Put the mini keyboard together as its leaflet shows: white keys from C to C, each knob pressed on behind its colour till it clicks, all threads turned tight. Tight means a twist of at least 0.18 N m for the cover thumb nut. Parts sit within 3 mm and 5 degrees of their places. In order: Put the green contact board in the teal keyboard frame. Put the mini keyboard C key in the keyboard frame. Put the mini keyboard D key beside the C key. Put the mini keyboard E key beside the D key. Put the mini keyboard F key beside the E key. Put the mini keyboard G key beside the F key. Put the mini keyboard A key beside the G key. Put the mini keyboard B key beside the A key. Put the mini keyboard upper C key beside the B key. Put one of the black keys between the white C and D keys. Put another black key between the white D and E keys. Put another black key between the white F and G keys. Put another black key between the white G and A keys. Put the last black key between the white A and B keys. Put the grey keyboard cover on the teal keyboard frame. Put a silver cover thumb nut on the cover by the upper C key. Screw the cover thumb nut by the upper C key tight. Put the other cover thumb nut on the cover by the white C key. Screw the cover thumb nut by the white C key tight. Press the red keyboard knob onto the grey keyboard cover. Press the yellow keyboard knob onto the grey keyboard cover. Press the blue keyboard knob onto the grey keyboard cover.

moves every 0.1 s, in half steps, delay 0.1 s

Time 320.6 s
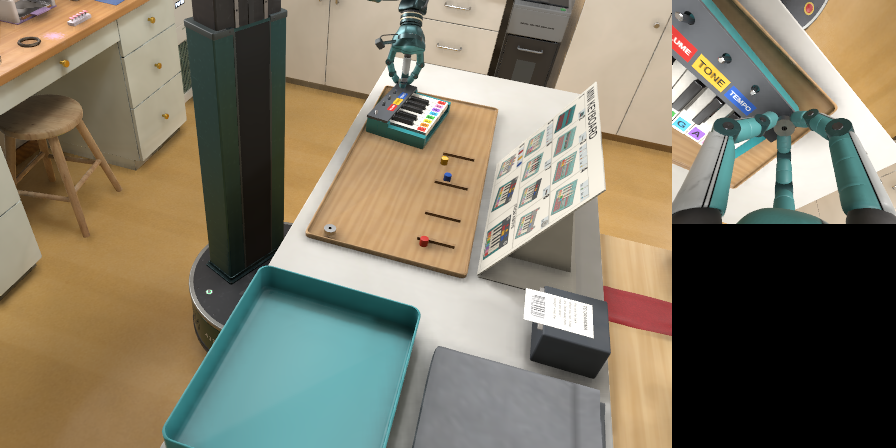C541 R560680618501600500518500598019t500483652i516509652m484509652e520599590

R503498500501610502500
R503498500503612500500
R503498500503612500500
R504498499503610500500
R504498499504610499500
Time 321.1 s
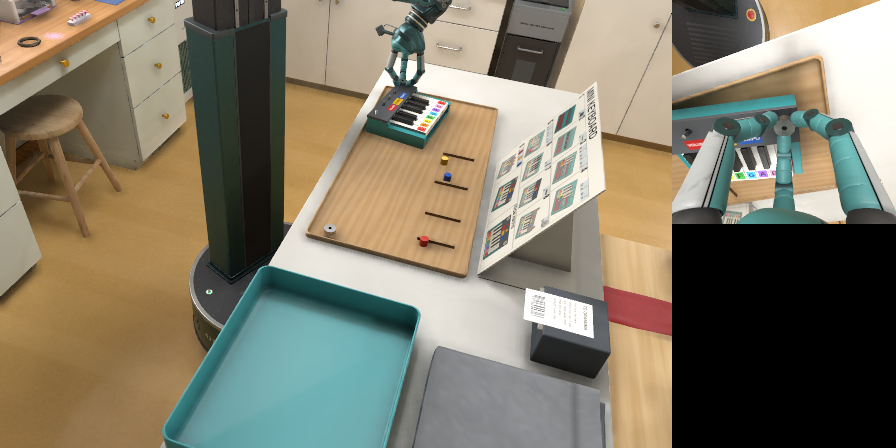C541 R560680618501600499594500534019t500483652i516509652m484509652e528596587

R504498499504610499500
R502498499503612500500
R502498499502612499500
R502498499503610497500m524486484
R502498499503610497500
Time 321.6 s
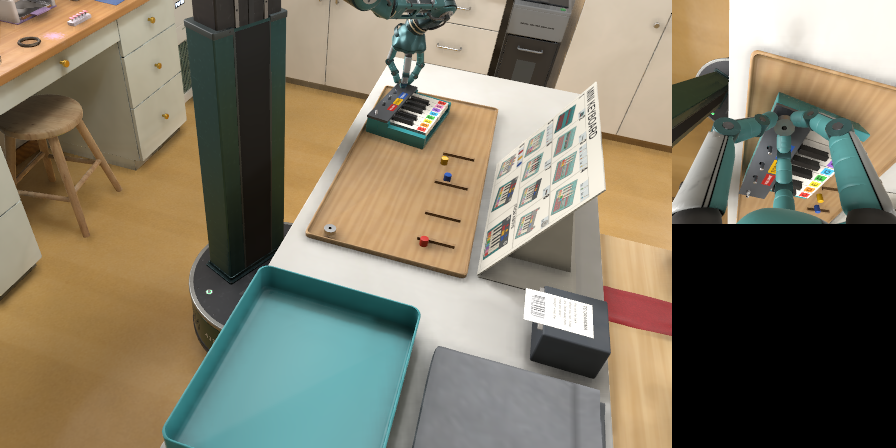C541 R560680618500600498570499429019t500483652i516509652m484509652e516607572

R500498497503612497500
R500498497503612497500
R500496497503590497500
R500496500503546497500
hold
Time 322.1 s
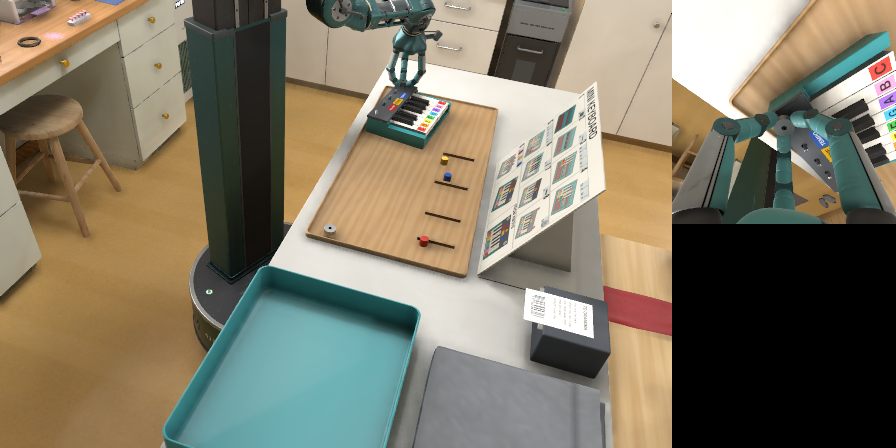C541 R560680618499600499490499401019t500483652i515509652m484509652e504612566

hold
Rt500516492i480488488m520488488
Rt500506497i492495496m508495496
Rt500499500i501500500m499500500
Rt500499500
Rt500499500i501501500m499500500
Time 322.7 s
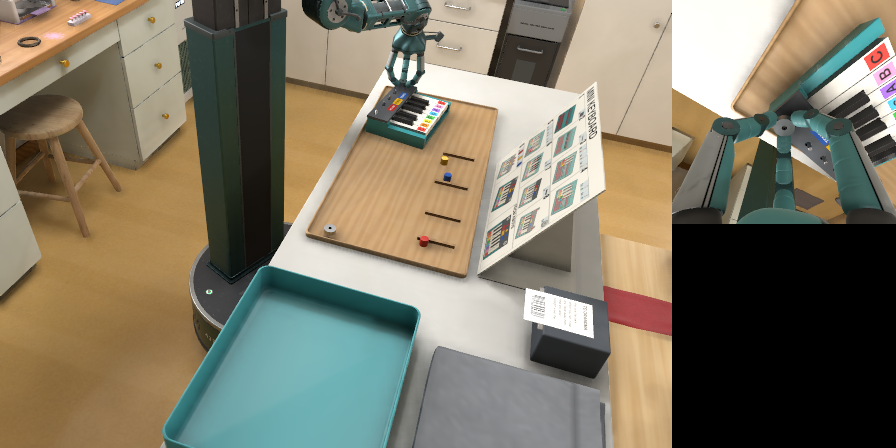C541 R560680618500600500485500401022t500482652i516510653m483510652e503612565

Rt500498499i501501499m499501499
Rt500495499i504503499m497502499
Rt500492500i506504500m493504499
Rm494503500
Rm497502501
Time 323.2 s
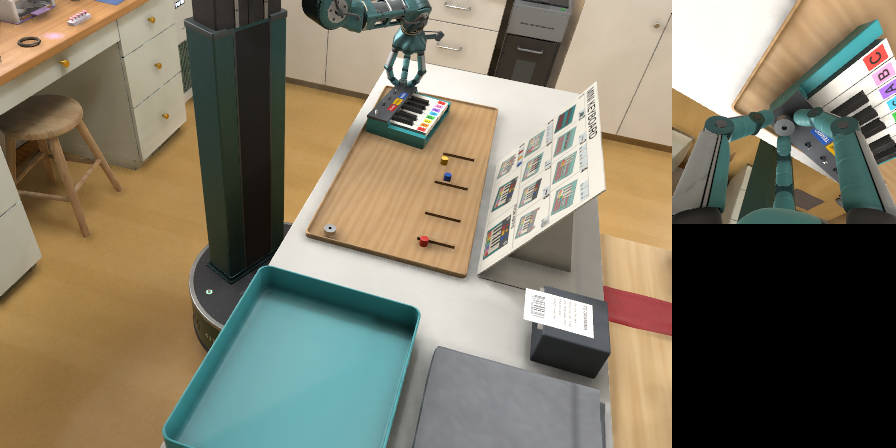C541 R560680618500600500484500401032t500476652i521512652m479512652e503612565

R499500498500496500500
R499502498499460498500
R500502497497416500500
R503500500498394501500
R501498502501390502500
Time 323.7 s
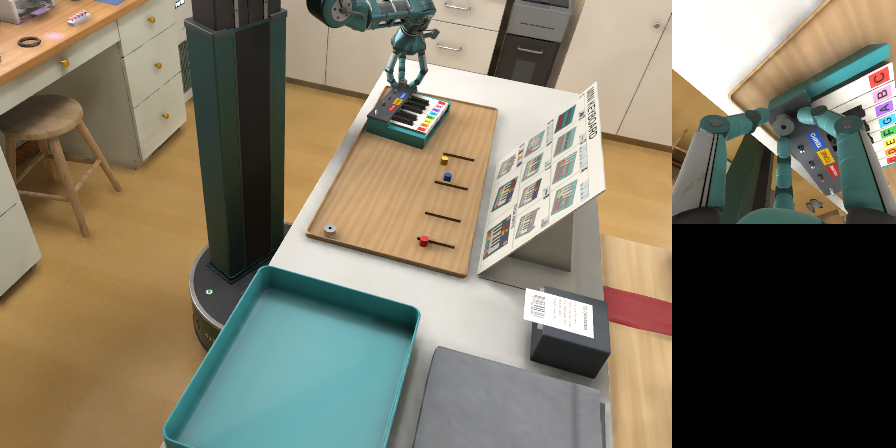C541 R560680618501600499526499403039t500472652i524514652m475514653e510610569

R501498502501390502500
R500500500498390501500
R500500500497390500500
R498498501498392501500
R498498501498392501500
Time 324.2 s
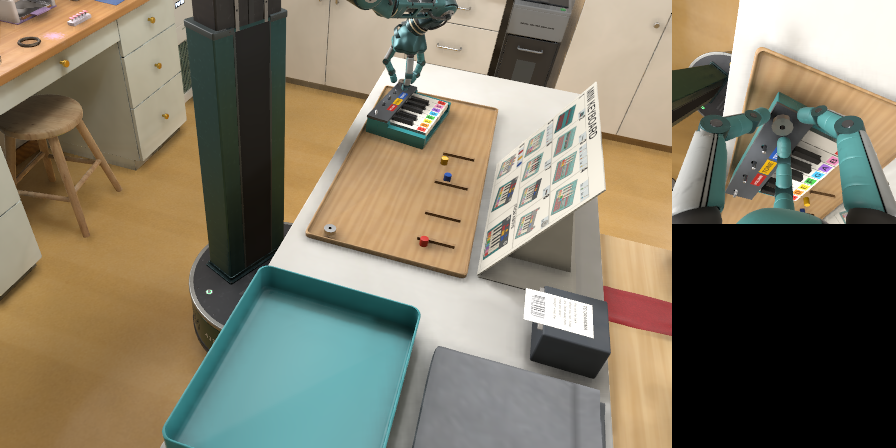C541 R560680618501600500593499464039t500472652i524514652m476514653e523603577

R500498500497392500500
R500498500497390500500
R498500501498390501500
R498500501498392501500
R498498501499392498500
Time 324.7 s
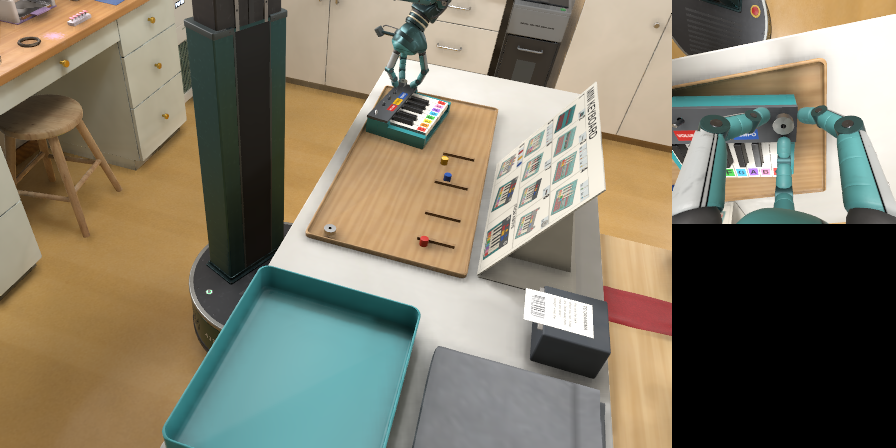C541 R560680618500600500571500570039t500472652i524514652m476514653e527595591

R500500500499390498500
R500500500499390498500
R498500501500392500500
R497500500500392500500
R499500498500390497500
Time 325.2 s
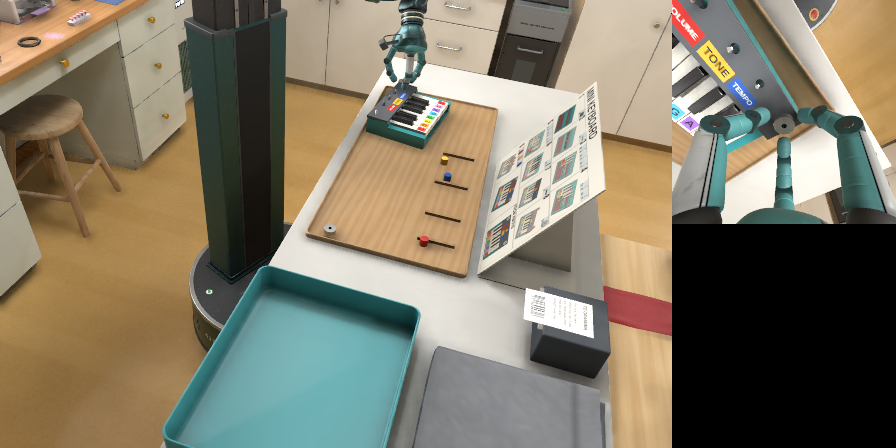C541 R560680618499600500476500597039t500472652i524514652m476514653e514603586

R499500498500390497500
R497502500502392499500
R498502501502392499500
R500500500502392499500
R500500500500392500500
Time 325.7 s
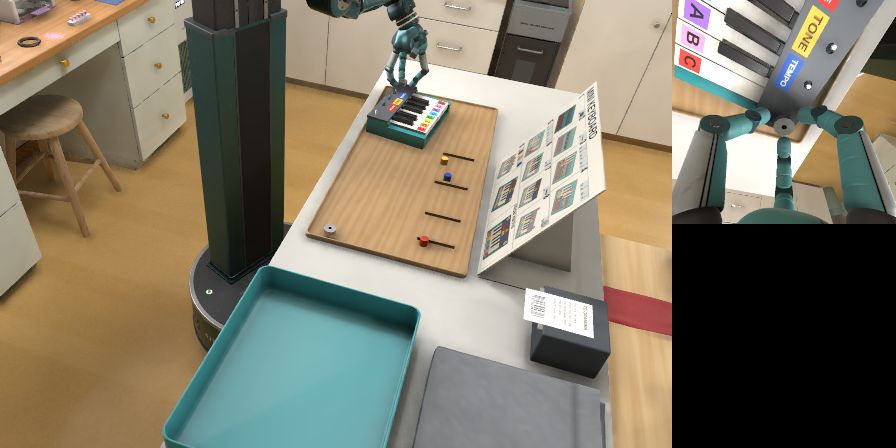C541 R560680618500600500404500528039t500472652i524514652m476514653e501611572

R500500500502398499500
R500500500503408500500
R500500500503430500500
R502500499502466499500
R500500500502490499500
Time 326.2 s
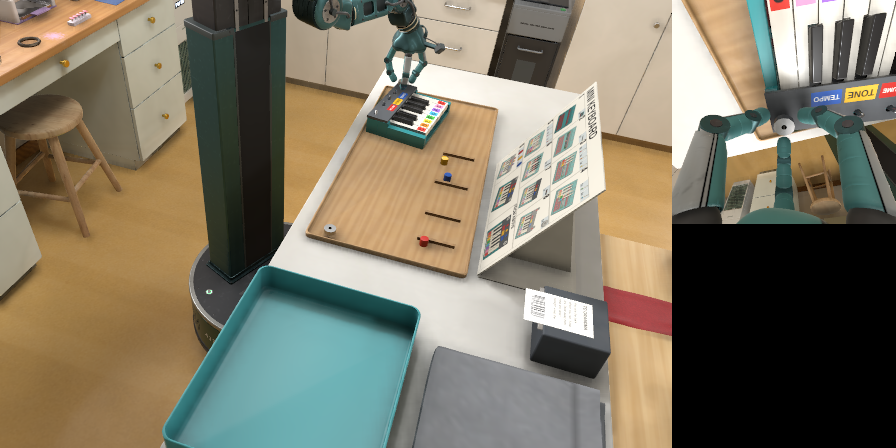C541 R560680618500600499412500452039t500472652i524514652m476514653e497613565

hold
hold
Rt500504500i496497500m505497500
Rt500510500i491495500m510494500
Rt500511500i490494500m510494500
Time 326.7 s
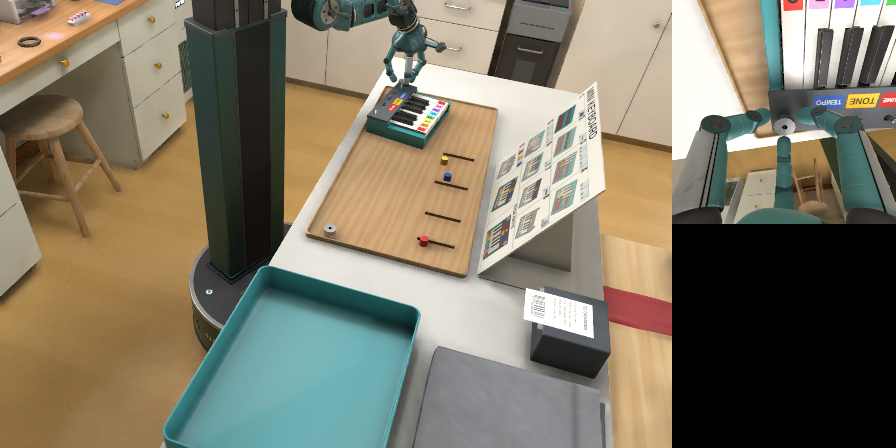C541 R560680618500600500414500448034t500474652i522513653m478513653e497613564

Rt500504498i493496497m507496497
Rt500510495i484491491m516491491
Rt500518490i475486483m525485483
R500498500500518500500t500521489i473484481m527484481
R500498500500552500500
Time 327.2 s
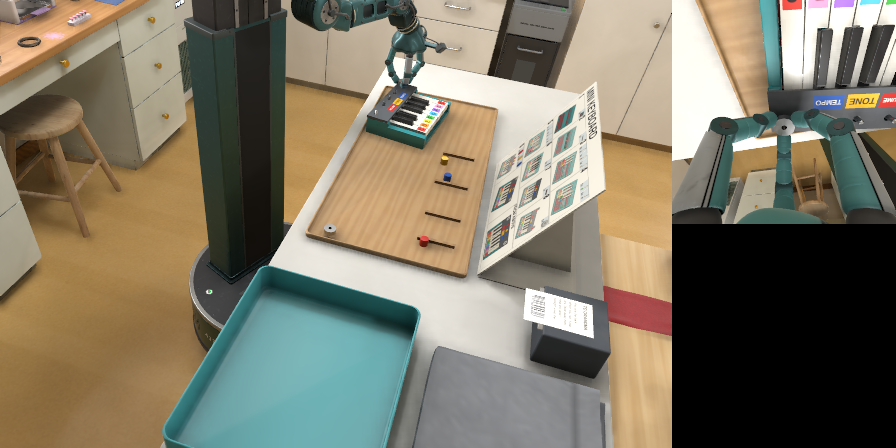C541 R560680618500600500412500453020t500482651i516509652m484509652e497613564

R500498500500578500500i474485482
R500498500500594500500
R500498500500604500500
R500498500500610500500
R501498502500610500500
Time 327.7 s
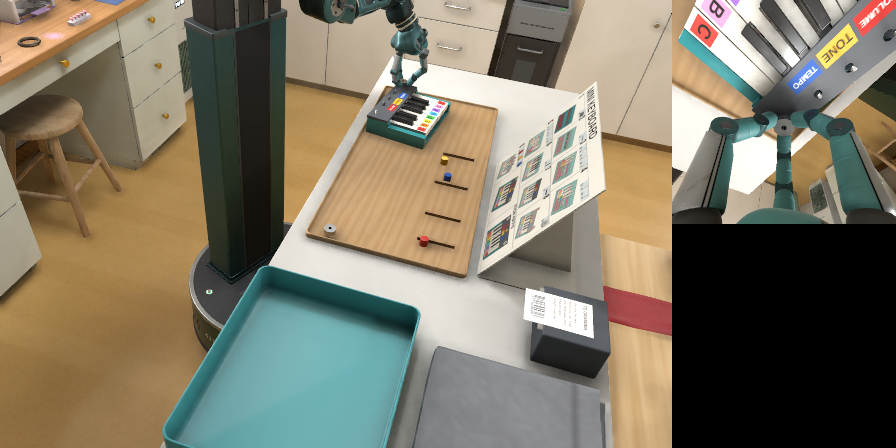C541 R560680618500600500408500540019t500482651i515509651m484509652e503610574

R501498502500608500500
R501498502500610500500
R501498502501610502500
R501498502501610502500
R501498502501610502500
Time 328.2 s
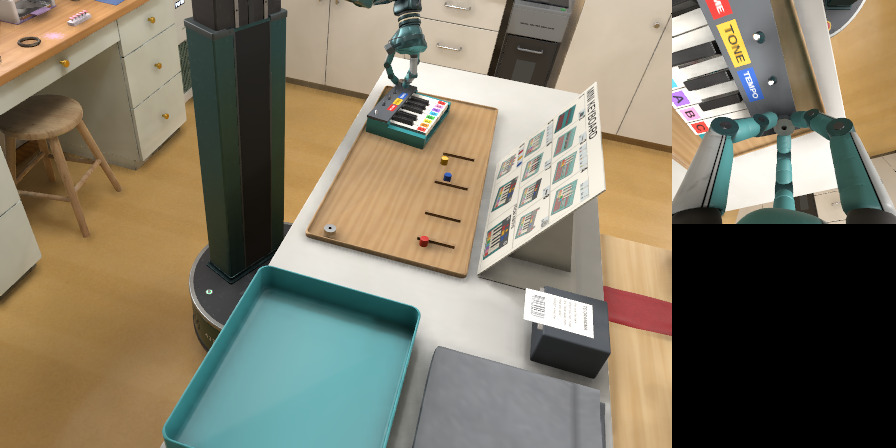C541 R560680618501600500488500599019t500482651i516509651m484509652e516602588

R501498502501610502500
R501498502501610502500
R503498500501610502500
R503498500504610502500
R503498500503610500500
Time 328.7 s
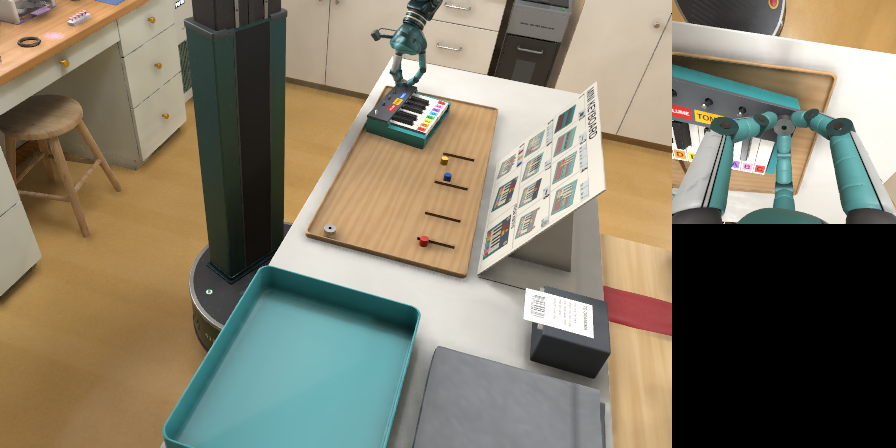C541 R560680618501600499572500569019t500482651i516509651m484509652e527595591

R503498500503610500500
R503498500504610499500
R503498500504610499500
R503498500504612499500
R503498500504612499500
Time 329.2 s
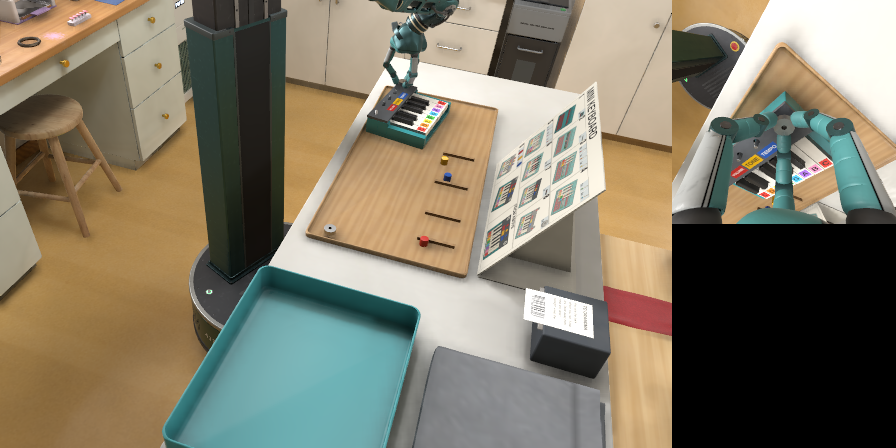C541 R560680618501600498593499463019t500482651i516509651m484509652e523602578

R502498499504612499500
R502496499504612499500
R502496499503612497500
R502498499503612497500
R500496500503606497500
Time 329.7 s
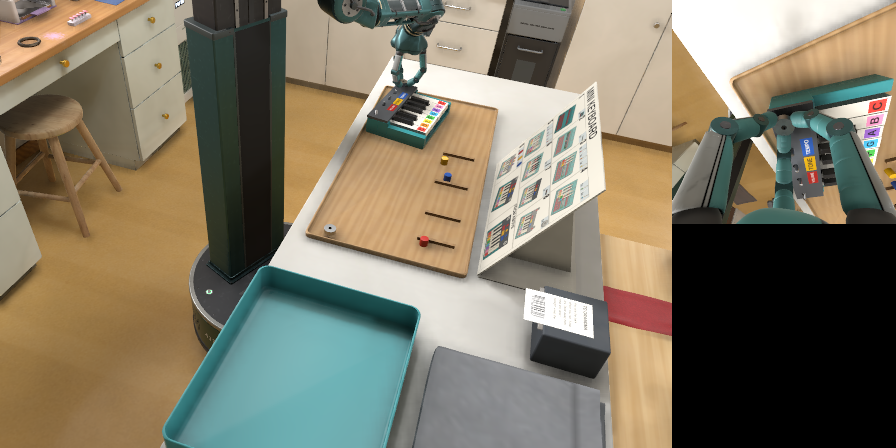C541 R560680618499600499515499401019t500482651i515509651m484509652e507611567

R500496500503568497500
R500496500503526497500
hold
hold
hold
hold
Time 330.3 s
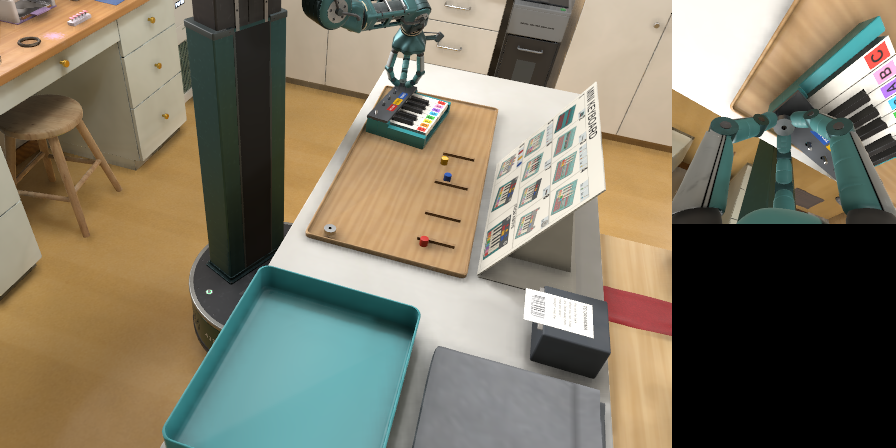C541 R560680618500600500484500401019t500482651i515509651m484509652e502612565

R503494500
R504492502
hold
hold
R500494500
Ri474484482m525484482
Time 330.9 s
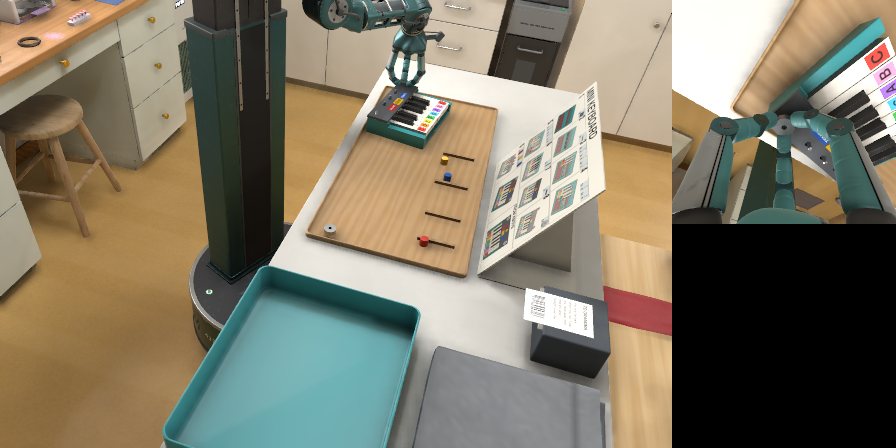C541 R560680618500600500484500401019t500482651i516509652m484509652e503612565

Rt500514493i481488489m519488489
Rt500504498i494496497m506496497
Rt500499500i501500500m499500500
Rt500499500
Rt500499499i501501499m499501499
Rt500498500i501501499m499501499
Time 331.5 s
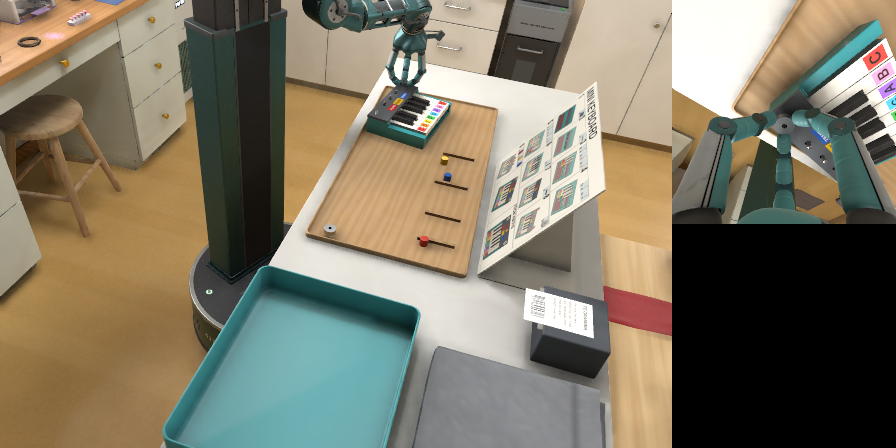C541 R561679618500600500484500401024t500480651i518510652m482510652e503612565

Rt500494501i505503500m495503500
Rt500494501i506503500m494503500
Rt500495501i505503501
Rm498501500
R499500498500490500500t500498500
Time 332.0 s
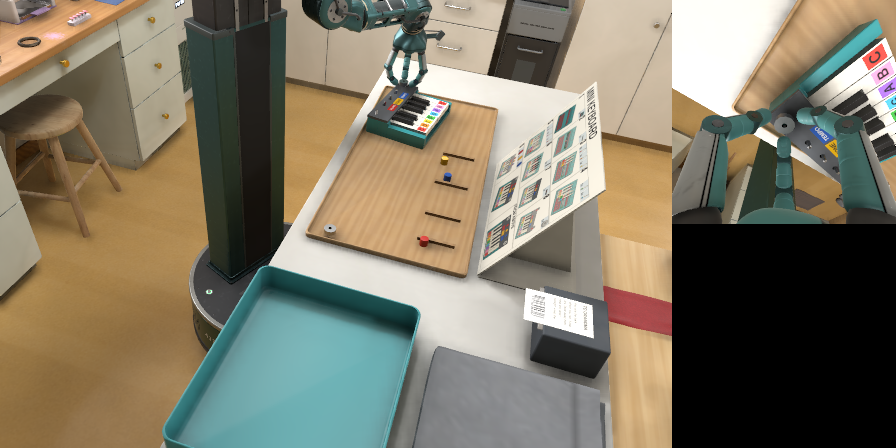C541 R560679618500600500484500401038t500474652i524514652m476514652e503612565

R499500498500450500500t500499500
R500500500498410501500
R504500502500394500500
R504500502500390500500
R501500502498390501500
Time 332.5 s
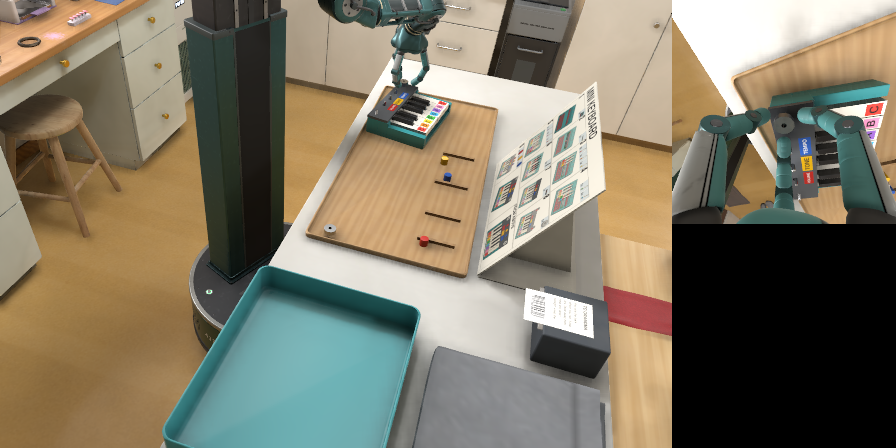C541 R561680618501600500558499418038t500473652i524514653m476514652e514608571

R498498501498390501500
R498498501498390501500
R500498500498390501500
R500498500498392501500
R498498501498392501500
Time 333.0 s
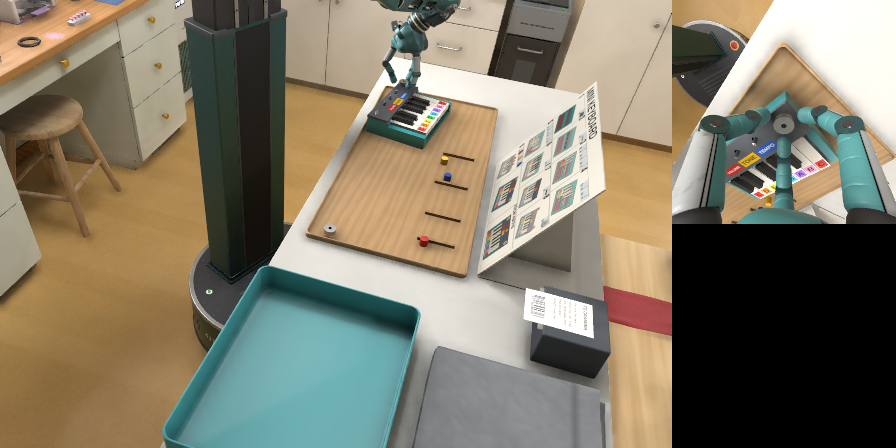C541 R561679618500600500600500509038t500473652i524514653m476514652e528598584

R498500501499390498500
R500500500499390498500
R500500500497392500500
R500498503499392498500
R498500501500390500500
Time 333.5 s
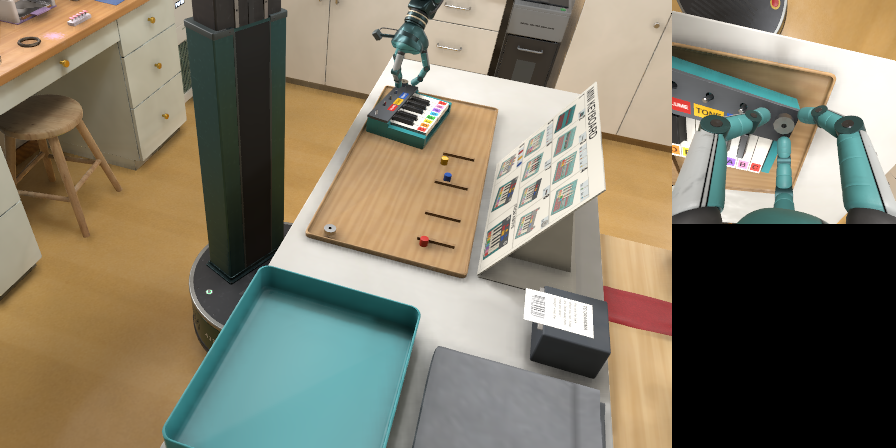C541 R561679618500600500552500585038t500473652i524514653m476514652e527595591

R497500500500390500500
R499500498499392498500
R499500498499392498500
R498500501499392498500
R498500501502390499500
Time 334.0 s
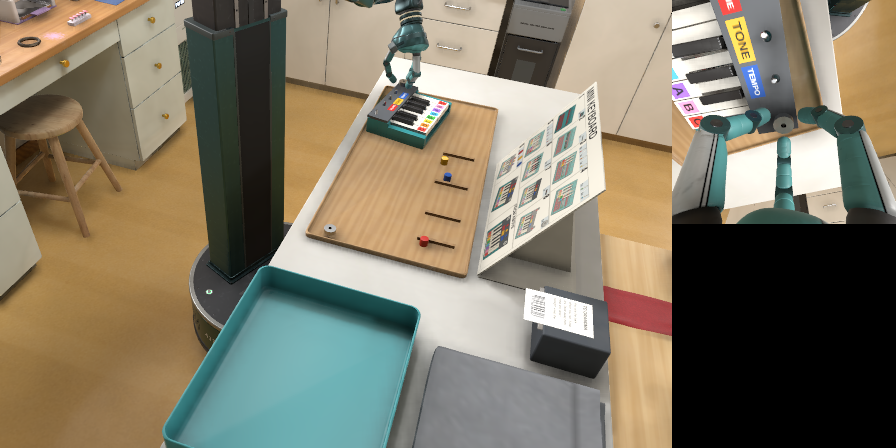C541 R560679618500600500444500583038t500473652i524514653m476514652e510606583

R500500500502390499500
R499502498502392499500
R499502498502392499500
R499500498502394499500
R500500500502402499500
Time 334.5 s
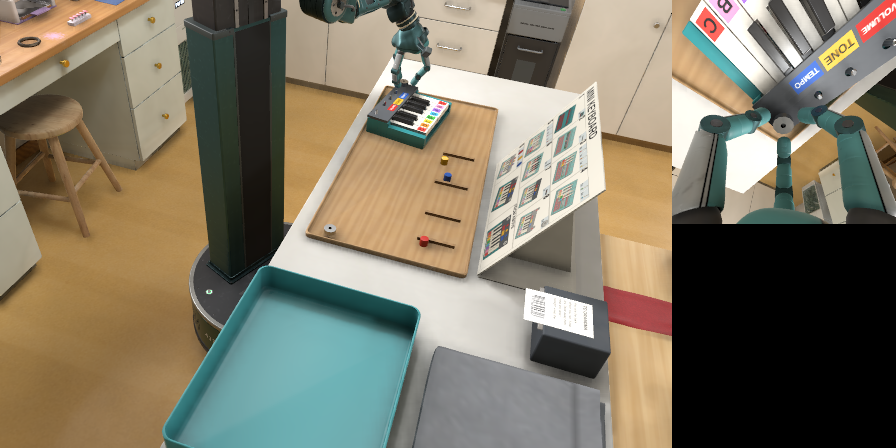C541 R560679618500600499400500494038t500473652i524514653m476514652e499612569

R500500500503410500500
R501500502503436500500
R503500500502472499500
hold
hold
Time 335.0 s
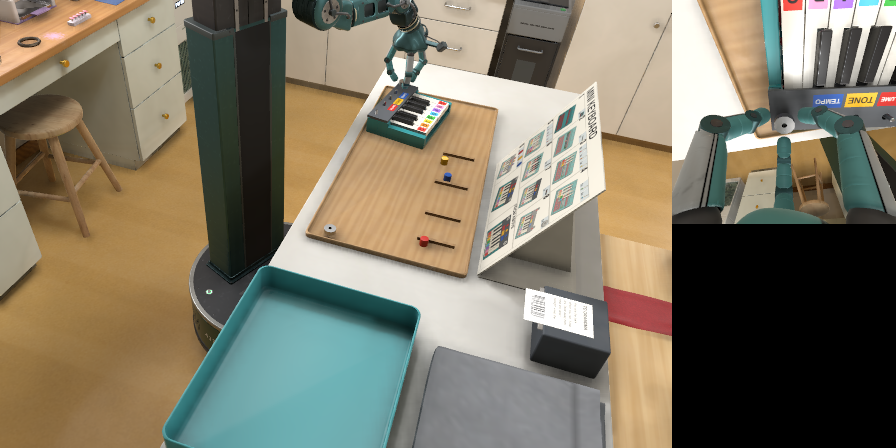C541 R561679618500600500414500449038t500473652i524514653m476514652e497613565

R497500500500500500500
hold
R500500500t500503501i497498500m502499501
Rt500508501i492495500m507496501
Rt500512500i490494500m510494500
Rt500505498i494496498m506496498
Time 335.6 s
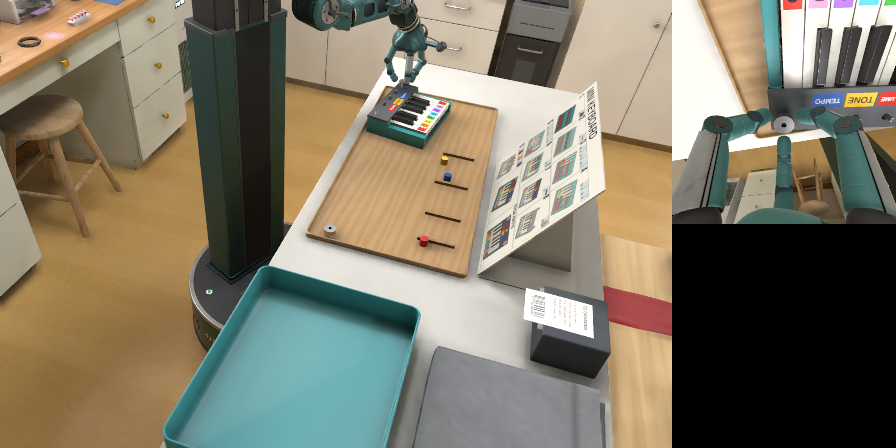C541 R560679618500600500414500449029t500478653i519511653m480512653e497613565

Rt500514493i483490490m517490490
Rt500519490i476486485m522487486
R500498500500508500500t500517491i479488487m520489488
R499498498500540500500t500519491i477487486m521488487
R498498501500572500500t500519490i477486485m522487486
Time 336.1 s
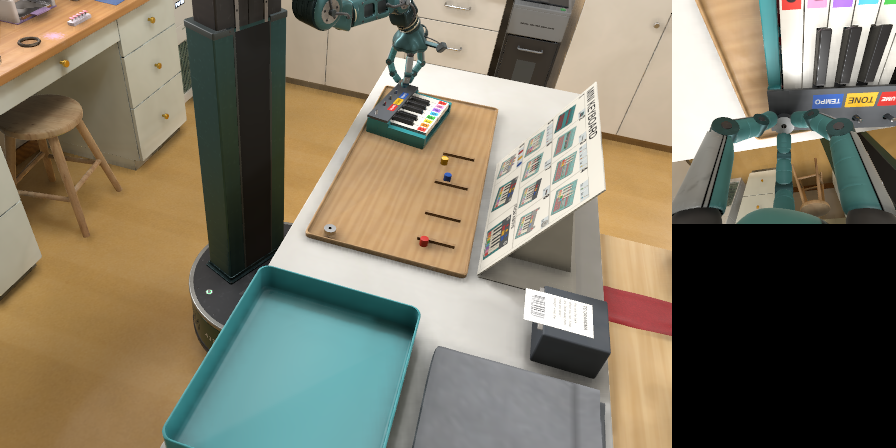C541 R560680618500600500413500451019t500482652i516509652m485509651e497613565

R498498501500592500500t500520489i475485483m524486484
R498498501500602500500t500523487i472484480m526485481
R498498501500608500500t500526485i470482477m529483478
R498498501500610500500t500527484i468481476m530482477
R498496501500610500500
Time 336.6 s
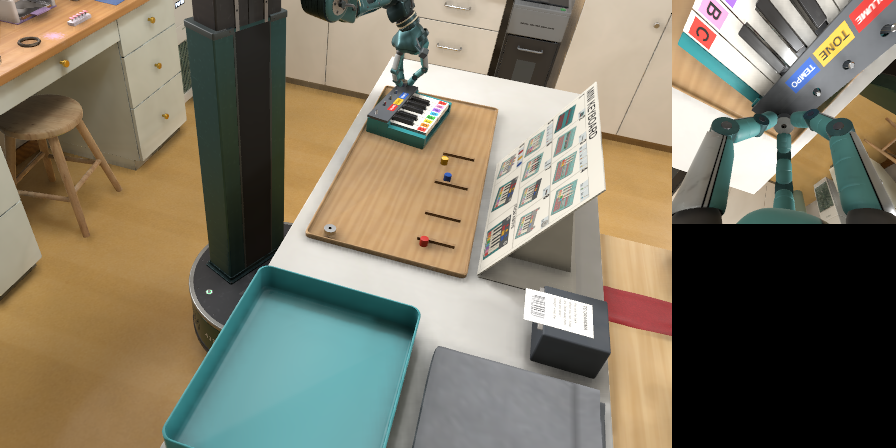C541 R561680618500600500406500533019t500482652i515509651m485509651e502610574

R498496501498610501500i469481476
R498498501500610503500
R498498501500610503500
R498496501500610503500
R498496501501610502500
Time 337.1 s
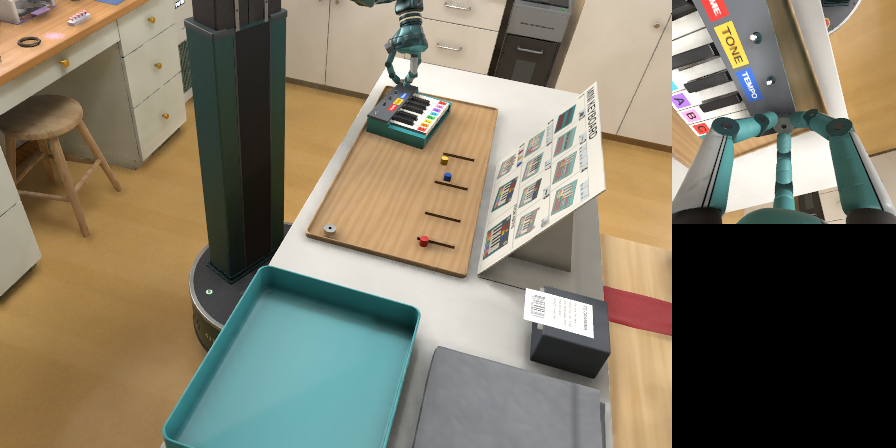C541 R561680618501600500481500598018t500482652i515509651m485509651e515602588

R498496501501610502500
R500496500501610502500
R500496500501608502500
R500496500501608502500
R500496500501610502500
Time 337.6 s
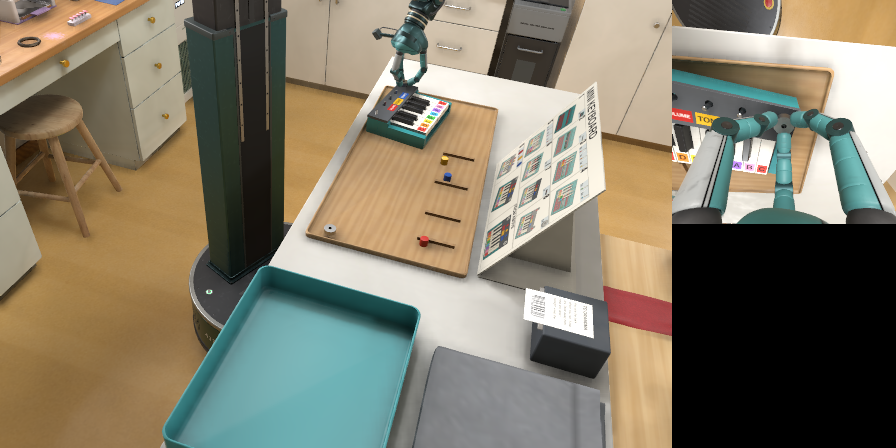C541 R561680618501600500582499558018t500482652i515509651m485509651e529595588

R500496500501610502500
R500498500503608500500
R500496500502608499500
R500496500500610500500t500520489i476485483m523485484
R498496501501610502500t500518490i478486485m521487486
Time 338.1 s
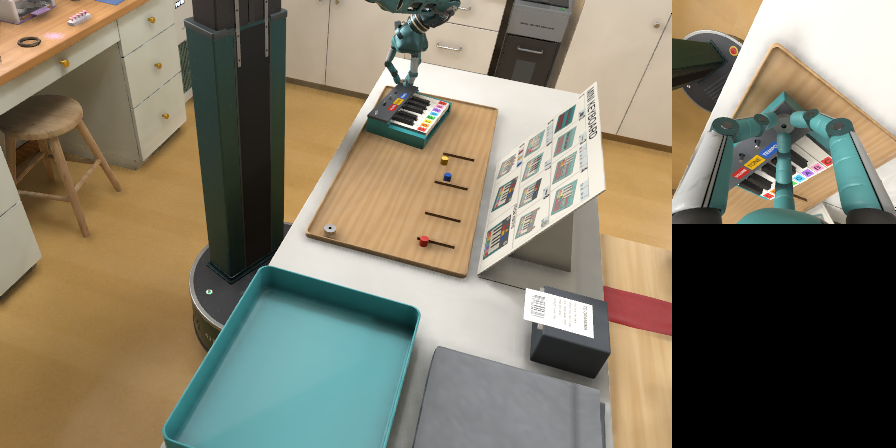C541 R561680618501600499591499459019t500482652i515509651m485509651e522604576

R497496500503610500500t500520489i476485483m523486485
R497498500502610499500t500523487i473483480m526484481
R497498500502610499500t500525485i470481477m529482478
R497498500502610499500t500526484i469481475m531481476
R496504498500582500500t500521487i472484478m529483478
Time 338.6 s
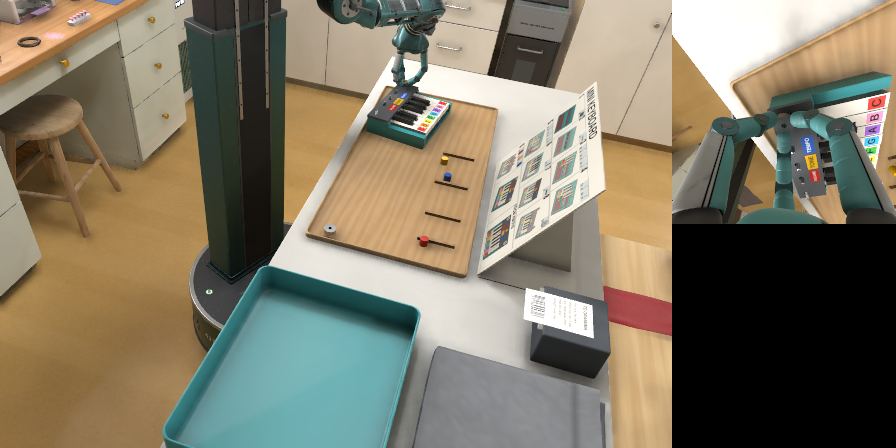C541 R561679618500600500511500401010t500489649i512507650m487508650e505611566

R496506501500536500500
Rt500519489i474485480m528484479
hold
Rt500518489m527485480
Rt500514491i478487484m523487483
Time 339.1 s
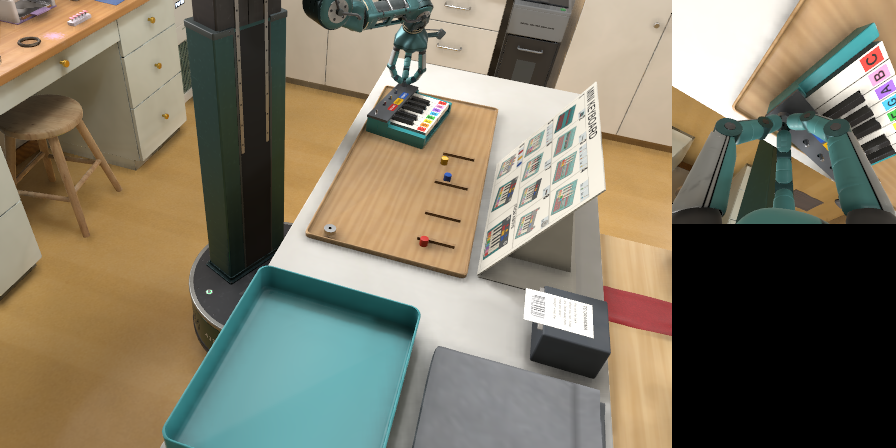C541 R561678618501600501485501401010t500488649i511507650m487507650e503612565

Rt500502498i492495494m510494494
Rt500489502i507504501m494503501
Rt500485503i512507502m489506502
Rt500483504i514508503m487507503
Rt500491502i509505502m488507502
